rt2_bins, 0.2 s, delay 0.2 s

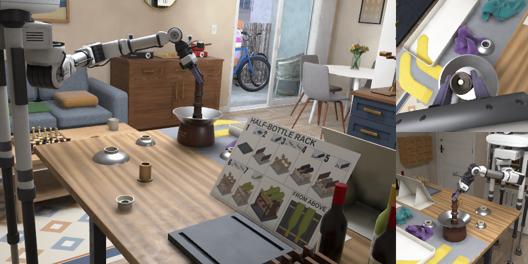R 906 -17 294, 40 -41 -82, -71 -70 0, 36. Base. Camera -160 -1459 598, 57 77 -29, 81 -58 7

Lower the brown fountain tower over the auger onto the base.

0 128 128 132 128 128 128 201 128 128 128
